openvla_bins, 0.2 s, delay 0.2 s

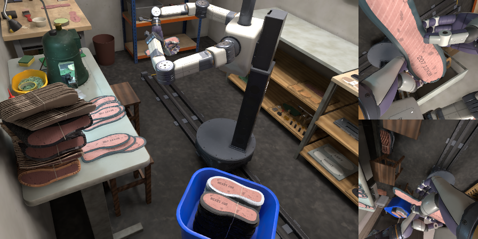R -153 -481 1783, 11 80 -58, -2 59 81, 36, tips 15 21 124, 21 72 126, 4 72 125, -12 72 122, -28 75 109. L -22 -479 1764, 77 -42 49, 10 -67 -73, 0, tips 15 -37 124, 22 -50 125, 4 -52 124, -12 -47 121, -28 -49 109. Base. Camera 1706, 6 -76 -65

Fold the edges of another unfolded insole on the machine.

128 131 126 128 128 128 56 128 130 128 128 125 128 128 125 128 128 125 128 128 125 128 128 128 128 128 128 128 0 128 128 128 128 128 128 128 128 128 128 128 128 128 128 128 128 128 128
